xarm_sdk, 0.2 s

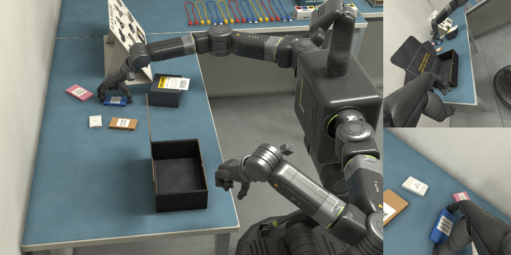R 699 -392 15, -2 -1 -100, 98 -19 -1, 96, tips 15 -10 124, 24 104 125, 6 106 125, -10 40 66, -21 40 59. L 369 268 166, -1 0 -100, -50 87 1, 30, tips 15 -24 124, 24 -70 125, 6 -69 125, -10 -40 66, -22 -40 59. Base. Camera 615 1183 1175, -10 -76 -64, -99 12 1
right.set_servo_cartesian([698.6, -392.2, 14.8, -179.2, 0.8, 79.0])
right.set_gripper_position(850)
right.move_thumb(15.3, -10.1, 123.5)
right.move_index(23.8, 104.5, 124.8)
right.move_middle(6.1, 105.6, 125.1)
right.move_ring(-9.7, 40.1, 66.1)
right.move_little(-21.4, 39.6, 59.3)
left.set_servo_cartesian([369.4, 267.9, 166.3, 179.6, -0.2, -150.1])
left.set_gripper_position(268)
left.move_thumb(15.0, -24.3, 124.3)
left.move_index(24.1, -69.8, 125.3)
left.move_middle(5.9, -69.3, 125.3)
left.move_ring(-9.9, -40.5, 66.0)
left.move_little(-21.5, -39.6, 59.1)
base.move(0.0, 0.0, 0.0)

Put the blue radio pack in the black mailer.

right.set_servo_cartesian([698.1, -392.4, 11.6, -178.6, 0.7, 79.1])
right.set_gripper_position(778)
right.move_thumb(15.2, -2.4, 124.2)
right.move_index(23.8, 99.9, 125.6)
right.move_middle(6.2, 100.8, 125.2)
right.move_ring(-9.7, 40.9, 66.1)
right.move_little(-20.9, 39.7, 58.8)
left.set_servo_cartesian([369.8, 267.7, 166.2, 179.6, -0.2, -150.1])
left.set_gripper_position(269)
left.move_thumb(14.8, -24.4, 124.3)
left.move_middle(5.9, -69.2, 125.3)
left.move_ring(-9.9, -40.5, 66.6)
left.move_little(-21.3, -39.6, 59.2)
base.move(-0.1, 0.0, 0.0)
